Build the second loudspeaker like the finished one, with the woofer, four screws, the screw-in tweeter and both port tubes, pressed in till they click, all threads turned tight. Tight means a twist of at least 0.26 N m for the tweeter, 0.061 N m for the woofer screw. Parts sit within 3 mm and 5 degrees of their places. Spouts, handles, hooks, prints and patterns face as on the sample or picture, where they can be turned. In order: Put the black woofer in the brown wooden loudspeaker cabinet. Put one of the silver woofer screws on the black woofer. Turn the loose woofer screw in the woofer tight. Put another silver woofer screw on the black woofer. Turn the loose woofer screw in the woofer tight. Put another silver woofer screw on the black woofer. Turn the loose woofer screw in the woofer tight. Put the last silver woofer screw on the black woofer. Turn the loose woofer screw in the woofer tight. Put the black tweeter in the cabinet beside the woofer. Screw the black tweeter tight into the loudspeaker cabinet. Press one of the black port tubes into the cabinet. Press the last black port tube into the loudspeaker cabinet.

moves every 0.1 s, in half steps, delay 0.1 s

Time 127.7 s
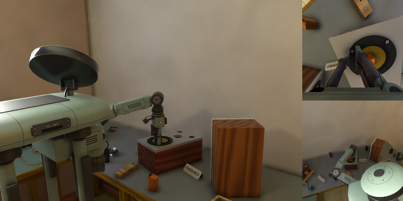C511 R505628595500600500474500597013e419592599

R497500504500408498500
R495500505500388500500
R495500505500384500500
R495500503500384500500
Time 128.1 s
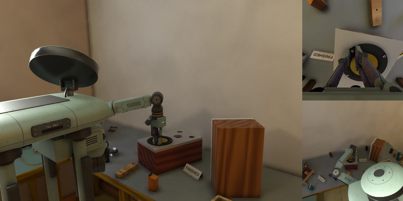C511 R504628596500600500426500568013e417587596

R494500501500386498500
R492500501500386500500e490480490
R494500499500386500500e491486492
R494500497500388500500e494500499
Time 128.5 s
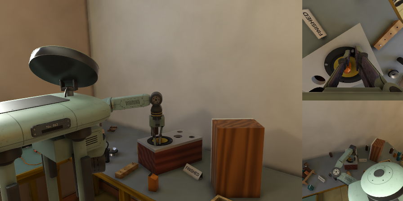C511 R503628596500600500401500487013e414580593

R495500495500386500500e494504501
R497500495500384498500e496504501
R497500495500386500500e496506501
R497500495500386500500e498500500
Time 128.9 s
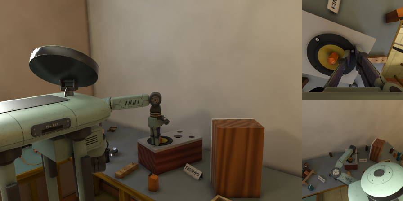C511 R502628595500600500445500416013e413580593

R499500494500388500500e498498500
R501500494500384500500e500494498
R503500494500386500500e502506502
R503500494500386500500e502500500
